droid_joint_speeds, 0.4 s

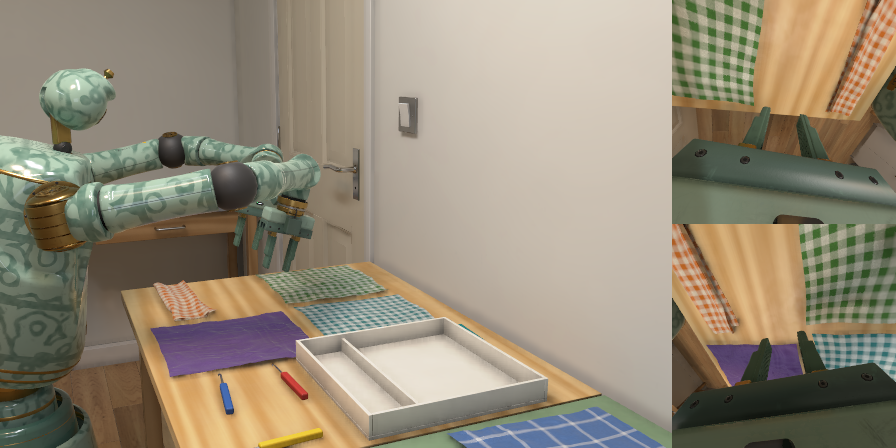R joints 118 21 -102 73 -105 119 -81, 571 -125 97, -28 -1 -96, 96 1 -28, 37. L joints 119 17 -103 72 -102 117 -75, 562 88 99, -29 0 -96, -96 -1 29, 38. Torso joints 166. Base. Camera 96 -1594 521, 38 90 -21, 92 -39 -1

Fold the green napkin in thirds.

[-0.10, -0.18, 0.01, -0.42, -0.13, -0.31, -0.06, 0.66, -0.08, -0.20, -0.06, -0.51, -0.15, -0.28, -0.18, 0.65, 0.000, 0.000, 0.000, 0.000]
